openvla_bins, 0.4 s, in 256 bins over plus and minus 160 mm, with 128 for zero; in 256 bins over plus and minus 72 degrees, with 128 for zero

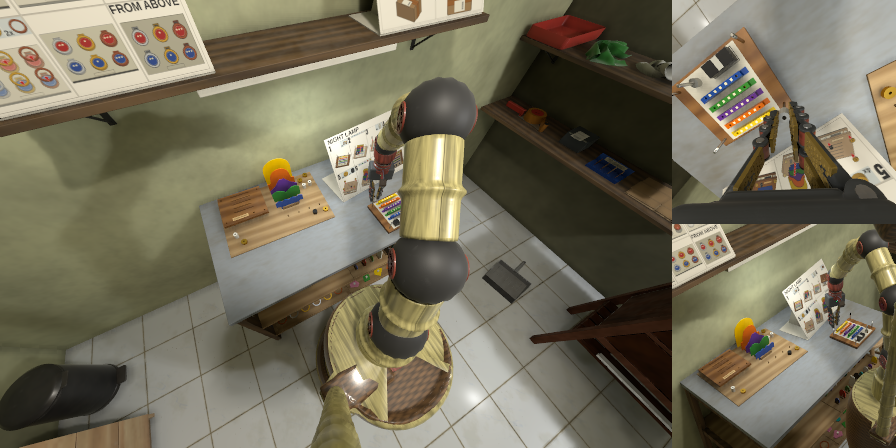R 171 -126 982, 0 52 85, -100 -1 0, 15. Base. Camera 868, 0 -53 -85

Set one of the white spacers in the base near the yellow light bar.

128 131 133 128 128 128 0 128 128 128
